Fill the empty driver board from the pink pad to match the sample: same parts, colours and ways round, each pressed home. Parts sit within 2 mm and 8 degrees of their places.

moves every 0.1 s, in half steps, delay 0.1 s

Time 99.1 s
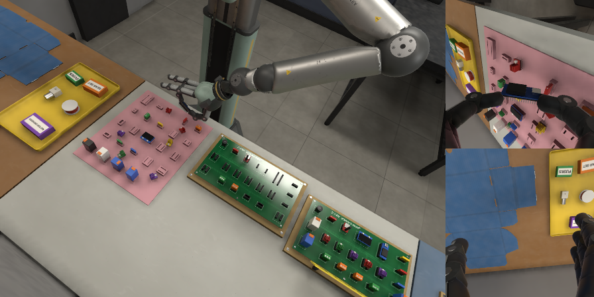C557 R345601434500600500582500443126t500425645i523574647m500574647r477574647e385511497 L490668392432571516566570471036t500528629i523400632m500474630r477402633e604577364

L492514512554464476500
L493516507557464473500e461502475
L496518504558468472500e455502475
L497520503557472471500
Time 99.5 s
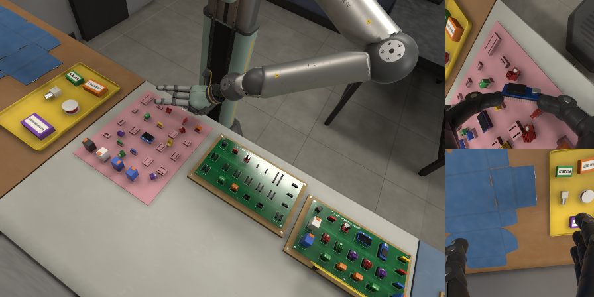C557 R345601434500600500582500443126t500425645i523574647m500574647r477574647e385511497 L489671394438574526578561514036t500528629i523400632m500474630r477402633e597579359

L497518500558476469500
L500518500558480469500
L500514500548484474500
L500510500537490480500
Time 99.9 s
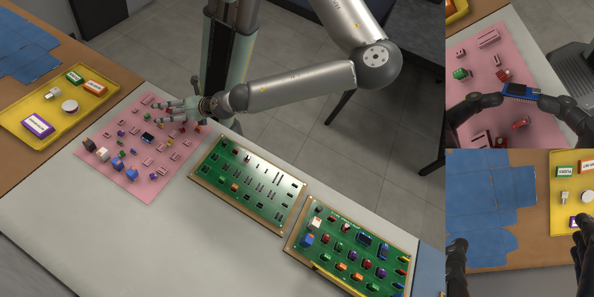C557 R345601434500600500582500443126t500425645i523574647m500574647r477574647e385511497 L488676394449570550582523552036t500528629i523400632m500474630r477402633e589581355

L500506500521496489500
L501504501
L501502501
hold
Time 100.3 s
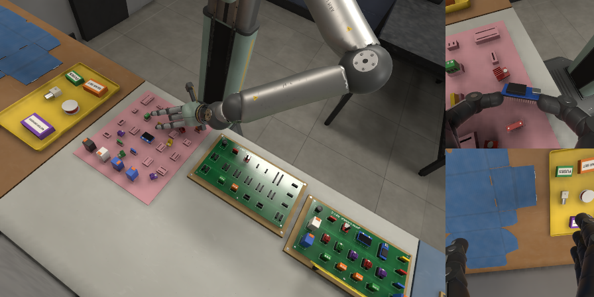C557 R345601434500600500582500443126t500425645i523574647m500574647r477574647e385511497 L488677394452566558582510556036t500528629i523400632m500474630r477402633e585583354

hold
hold
L501502501500498500500
L501506501
L500508500
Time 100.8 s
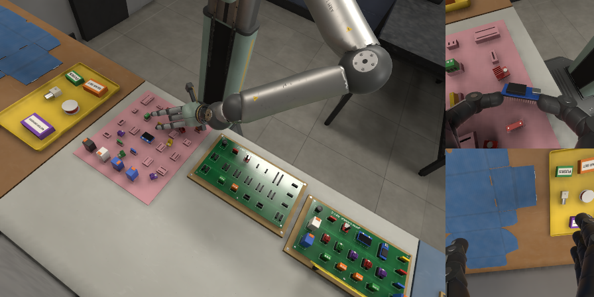C557 R345601434500600500582500443126t500425645i523574647m500574647r477574647e385511497 L488678394452566557582510557036t500528629i523400632m500474630r477402633e585583354

L500510500
L500510500
L503510500
L503510500
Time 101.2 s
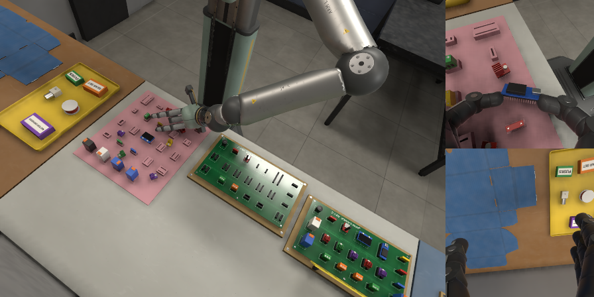C557 R345601434500600500582500443126t500425645i523574647m500574647r477574647e385511497 L488680394452566557582510557036t500528629i523400632m500474630r477402633e584584354

L501510501
L501510501e490502496
L501510501e490500496
L501498501i500496496r500494495e499506501
